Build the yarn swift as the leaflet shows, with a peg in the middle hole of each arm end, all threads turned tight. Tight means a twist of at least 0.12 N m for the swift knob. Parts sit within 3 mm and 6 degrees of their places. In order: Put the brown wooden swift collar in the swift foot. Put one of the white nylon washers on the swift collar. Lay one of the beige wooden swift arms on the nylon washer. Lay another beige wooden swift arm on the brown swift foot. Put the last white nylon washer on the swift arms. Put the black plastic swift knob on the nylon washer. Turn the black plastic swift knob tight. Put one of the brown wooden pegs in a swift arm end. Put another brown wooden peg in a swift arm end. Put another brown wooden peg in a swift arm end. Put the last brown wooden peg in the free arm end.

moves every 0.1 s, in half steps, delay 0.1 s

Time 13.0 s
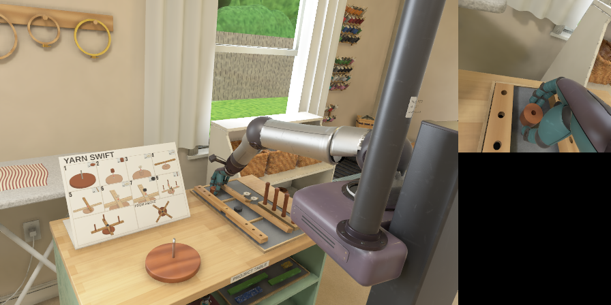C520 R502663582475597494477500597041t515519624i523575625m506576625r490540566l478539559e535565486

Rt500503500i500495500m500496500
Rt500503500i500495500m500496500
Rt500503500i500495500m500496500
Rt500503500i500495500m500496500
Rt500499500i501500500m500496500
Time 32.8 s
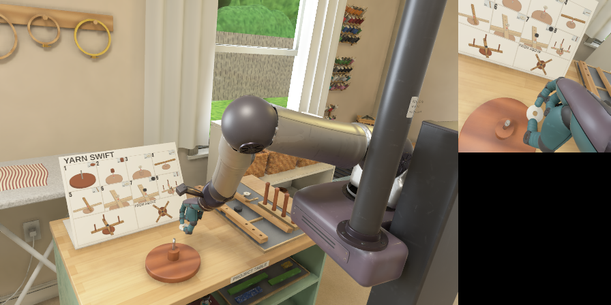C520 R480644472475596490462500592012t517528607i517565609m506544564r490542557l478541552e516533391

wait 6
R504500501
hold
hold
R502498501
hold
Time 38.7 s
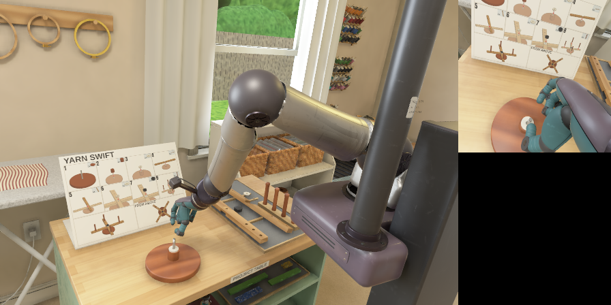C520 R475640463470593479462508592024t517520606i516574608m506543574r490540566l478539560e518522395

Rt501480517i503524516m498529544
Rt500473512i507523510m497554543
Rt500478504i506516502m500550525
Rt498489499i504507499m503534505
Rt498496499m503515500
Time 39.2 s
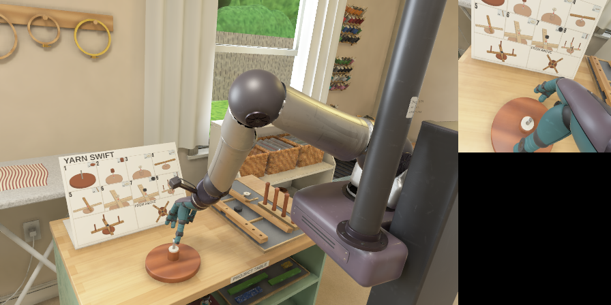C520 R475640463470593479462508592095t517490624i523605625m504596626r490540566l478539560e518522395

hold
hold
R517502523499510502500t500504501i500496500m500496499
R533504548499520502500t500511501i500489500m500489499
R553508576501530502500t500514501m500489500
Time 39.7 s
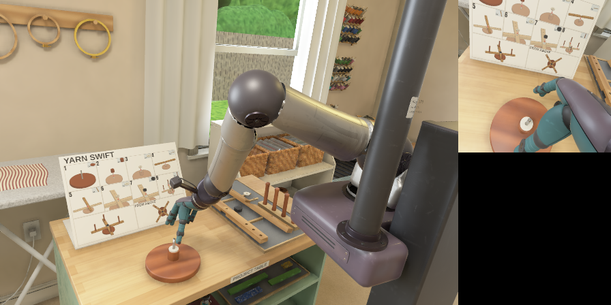C520 R476640465469593480465508593096t515491624i523600626m507603625r490540566l478539560e518523395

R565510593501536502500t500513500i501494498m500487500e480528530
R574512606503542503500t500512500i501491499m500487500
R575512608503544503500t500511500i500488500m500488500
R577512611503546503500t500506500i500494500m500495500
R577512611503546503500t500499500m499500500
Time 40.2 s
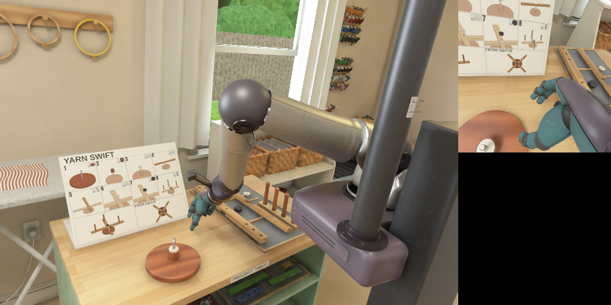C520 R488642485464593490490507599057t515511624i524583625m507583625r490540566l478539560e514528402

R577512611503546503500t500509499i500495500m500495499r500500499l500500499e481528565
R577514611504544501500t499502500i500497500m500498500r501500500l501500500e483530572
R577512611504544501500t500513499i499493500m500493499r500500499l501500499e486528577
R577512611504546501500t500497500i500501500m500501500r500500501l501500500
R575512610504546501500
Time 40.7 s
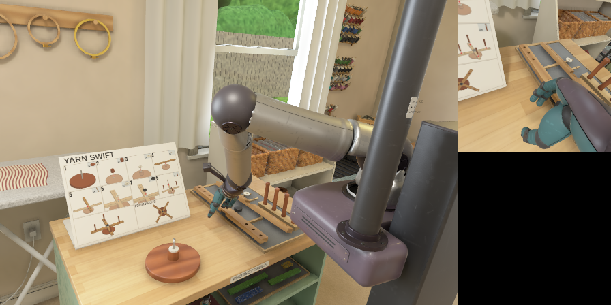C520 R503645508462592504522505597043t515519624i523578625m506578624r490540565l479539559e510533417

R575512610504546501500m500503501
R575512610506544502500t500498500
R575512610506544502500
R575512610506546502500
R575512610504546501500
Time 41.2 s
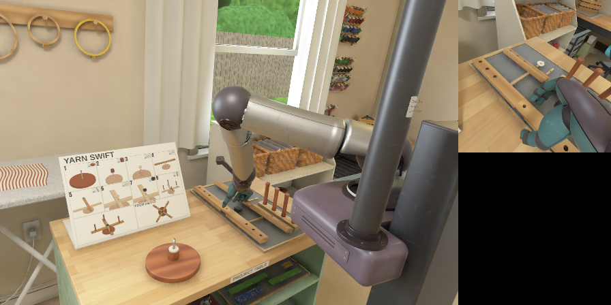C520 R518648531464591519551502586052t515513624i524580625m506581625r490540566l479539559e510537436

R573512608504544499500
R570510605504542499500
R561510590504538499500
R551508573502532501500
R533504548502520501500
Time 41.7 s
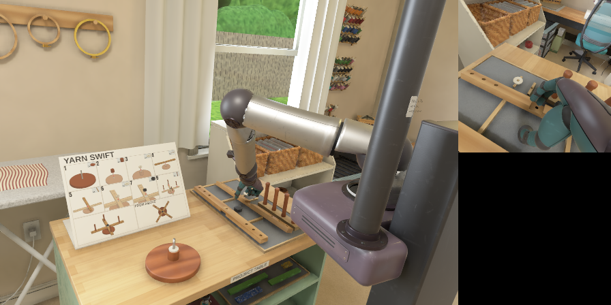C520 R532651553472591531574500567052t515513624i524580625m506581625r490540566l479539559e514541455

hold
R508500508
hold
hold
hold
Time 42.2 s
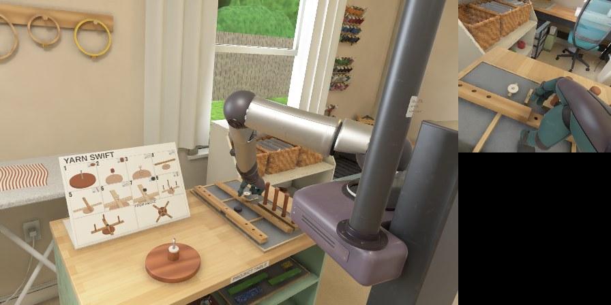C520 R535651558474591533579500562052t515513624i524580625m506581625r490540566l479539559e516543461

R506512516
R509528529
R509544536
R507552529
R504550516
R504544507e508542517
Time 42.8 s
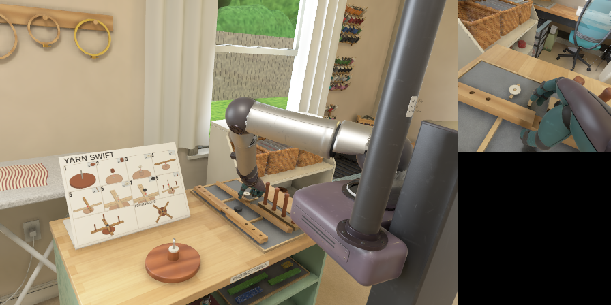C520 R536657563474591533579500562052t515513624i524580625m506581625r490540566l479539559e518549465

R501530502
hold
hold
hold
hold
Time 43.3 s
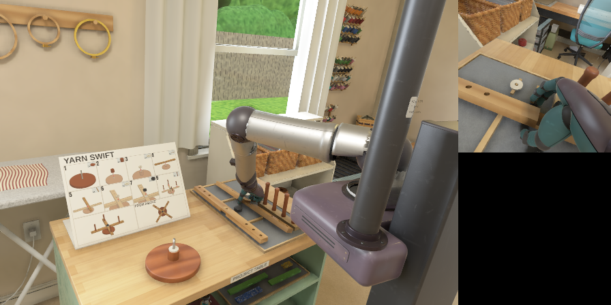C520 R536663564474591533578500562052t515513624i524580625m506581625r490540566l479539559e519554467

Rt500506500i500494500m500494500
Rt500512500i500488500m500488500
Rt500512500i500488500m500488500
Rt500510500i500489500m500489500
R502498499t500501500i500499500m500498499
Rt501510497i499496498m500495497r500500498l500500498
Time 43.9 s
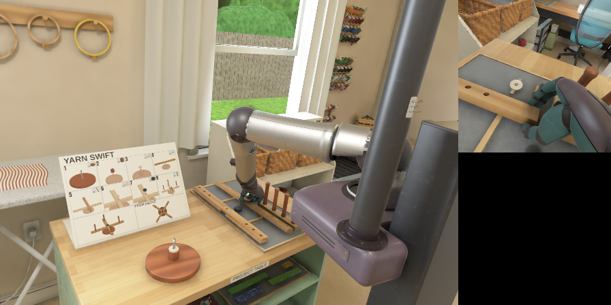C520 R536663564474591533579500562032t515523625i524570626m506570626r490540566l479539559e519554467

Rt501519495i498493498m500492496r500500497
Rt502521494i498490497m500490496r500500497l500500497
Rt502522494i499488497m499488496r500500497
R498496493m499487496r500500497l501501497
R490494489i499491499r500500497
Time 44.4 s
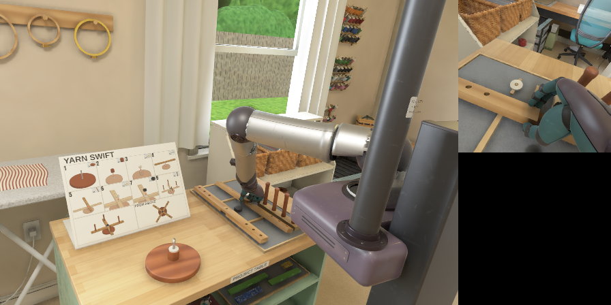C520 R536663564474591533578500562029t515525624i523567624m506570625r490540563l479539556e519554467

R483494485t501521494r500500497l500501498
R480494482r500500497l500500498
R480496482
R482500483i499490497m500485494r500501498l500501498
R485502486
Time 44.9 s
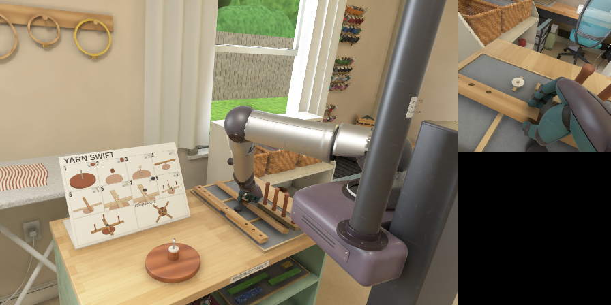C520 R534662561474591534579499562028t517526624i524568626m506571626r490540558l479540553e518553464

hold
Rt499519494r499501499l500501499
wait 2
Rt499510498i499495499m500492498
Rt500499500i500499500m500499500r501500500
Rt500498500i500502500m500502500
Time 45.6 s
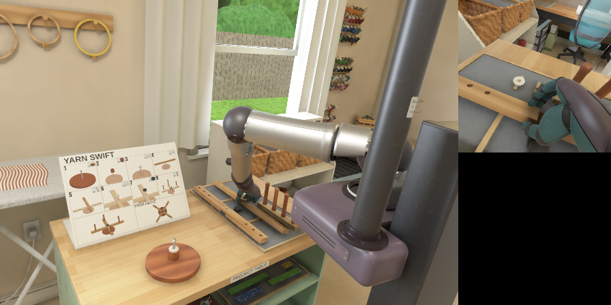C520 R532662560475590534579499561028t516526624i524568625m506571626r490542557l478542551e517553462

Rt500496500i500504500m500503499
R497506497t499489500i500509500m500508499r500499502l500499501
Ri499509500m500506498r500497503l501497503
Ri499507500r499499506l500499504
Ri499504500l500499503
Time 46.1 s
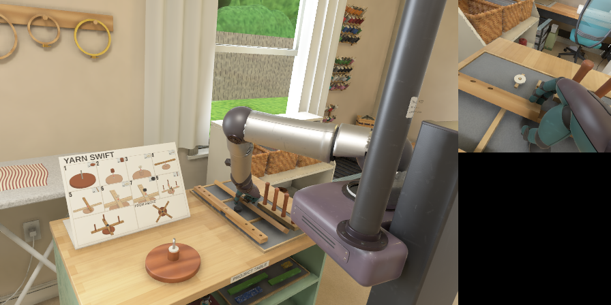C520 R531662560474591534579499562048t516517624i524579625m506581626r491540558l479540552e517554462

R502486499m500499499r500500503
R502464499m500498500r500500502l500500503
R502456499i500498500m500498500r500500502
R502466499i500497500m500498501r500500502l500500503
Ri500497500r500500502
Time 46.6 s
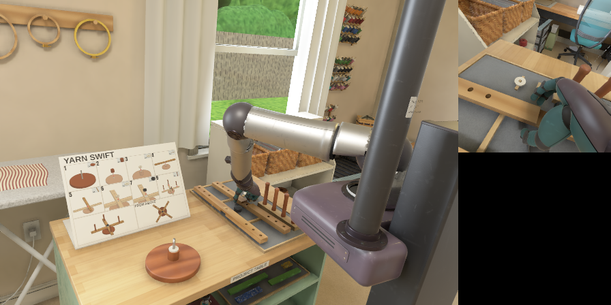C520 R531659560474591533578500562052t515514624i523582625m506581625r490540564l478540557e517550462

hold
Rl501500501
hold
R507498498t500499501i500501500m500501500
R521502485
R535506468t500499500
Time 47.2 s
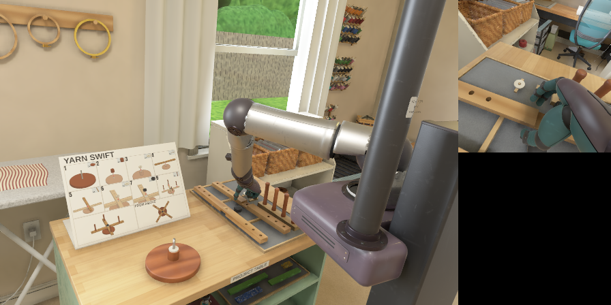C520 R532657560474591533578500562051t515514624i523580625m506580625r490540566l479540559e517548462

R550512451500498500500
R558516443
R550522451500498500500
R536528466
R521522483
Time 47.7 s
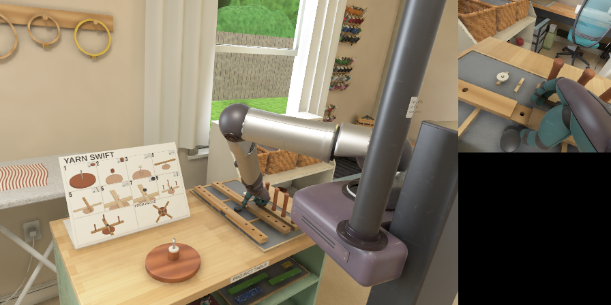C520 R541660550474591533578500563052t515513624i523581625m506580625r490540566l479540559e514551457

hold
hold
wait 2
R503500497
R501502496
hold
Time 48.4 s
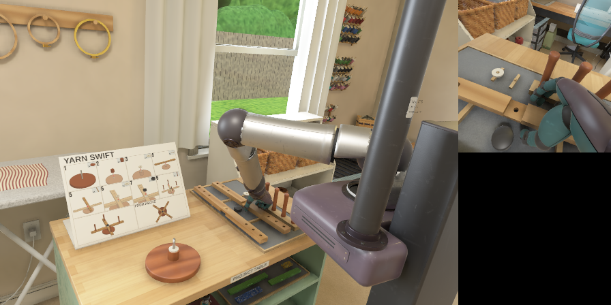C520 R542662549474591533578500563052t515513624i523581625m506580625r490540566l479540559e514554455

hold
hold
Rt500505500i500495500m500495500
hold
Rt500505500i500495500m500495500
Rt500504500i500495500m500495500
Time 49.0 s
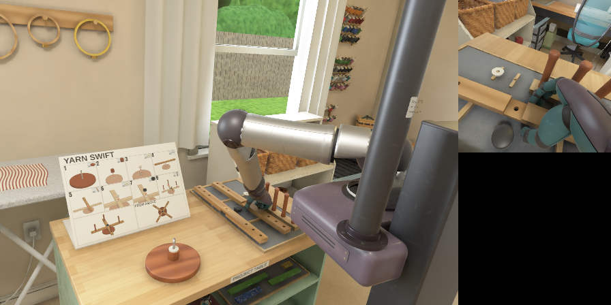C520 R542663549474591533578500563044t515517624i523576625m506576625r490540566l479540559e513554455

Rt500504500m500495500
Ri500495500m500495500
Rt500504500i500496500m500495500
Ri500496500m500500499
Rt500504500i500495500m500501500
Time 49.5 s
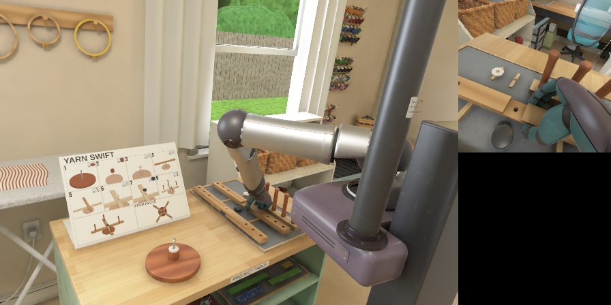C520 R542663549474591533578500563032t516522624i523569625m506570625r490540566l479540559e513554455

Rt500507499i500497500m500495499
Rt502523493i499489497m500487496r500501498l500500498
Rt504538485i498481493m499480492r500500497
R502496499t504541481i497478492m499479491r500500497l500500497
R502476499t504542481i497477492m499478491r500500497
R503452497r500500497l501501498
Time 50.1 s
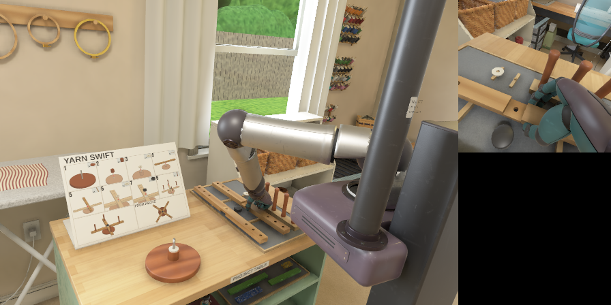C520 R542663549474591533578500563028t516525624i524568625m506568625r490540563l479540557e513554455

R502428494500498500500m499478490r500500497l501501498
R499412489500494500500t505542481r500500497l500501498
R498408468500484500500
R494412445500474500500r500501497l500500498
R490434421500462500500e485454422
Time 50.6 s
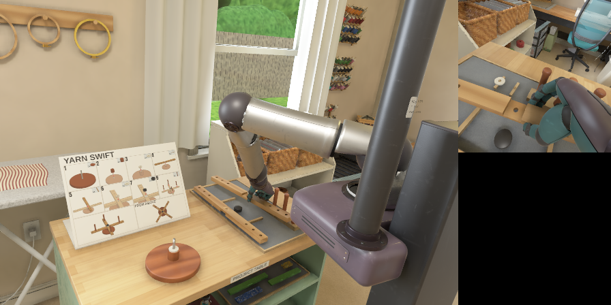C520 R542650547473591532576500565028t515525624i524567625m507568625r490540559l479541554e514541453

R487456406499456502500l500501498e480486410
R487474399499450502500e479512408
R486484397499450502500r499501499l500501499e480524404
R483488398500448500500e484528409
R480488402502448501500
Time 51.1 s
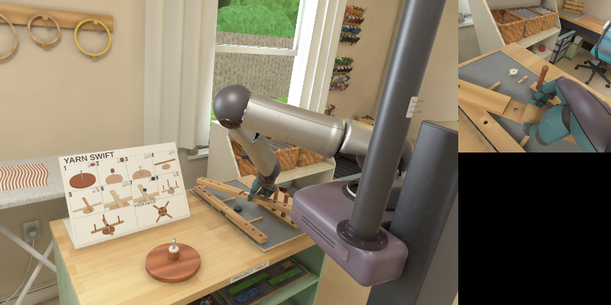C520 R538640529465591522553500585027t515525624i524567625m507568625r490541557l478542551e510537436

R477488407501448502500r500502499
R473488412499448502500
R468488417499450502500e501524440
R465488421500448500500e501520440
R462488424500448500500t506542481e503520447
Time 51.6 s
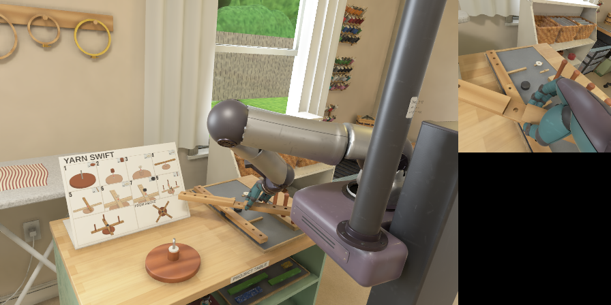C520 R533638509459591508519500598027t515525624i524567625m507568625r490543556l478542551e508542420

R459488429499448502500e502514453
R456488433499450502500e504508460
R452488438499448502500e504508468
R449488441498448501500e504508470
R446488445498448499500
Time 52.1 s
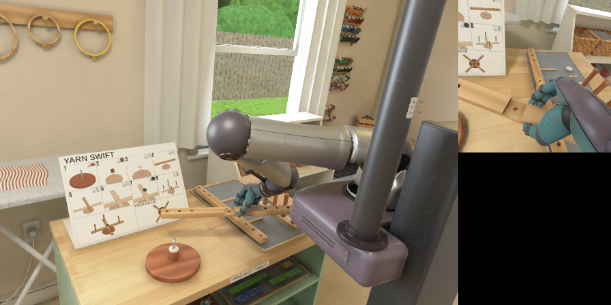C520 R523636494459591493483500598027t515525624i524567625m507567625r490543556l478542551e509545411

R443488448500448500500
R440488451499450502500e505502483
R437488457499450502500e504506485
R434488460499448502500e502504486
R431490463500448500500e502502492
